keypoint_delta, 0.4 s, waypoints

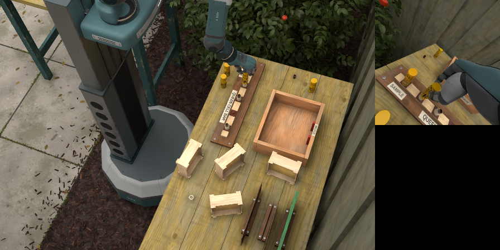R 110 1547 1082, 2 100 8, 97 0 -25, 9, tips 15 31 124, 15 65 125, 7 44 69. Camera 1662, -7 87 48, 100 8 0

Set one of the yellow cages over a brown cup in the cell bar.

R500517500509500499492500503t500503499i500497499m500500501
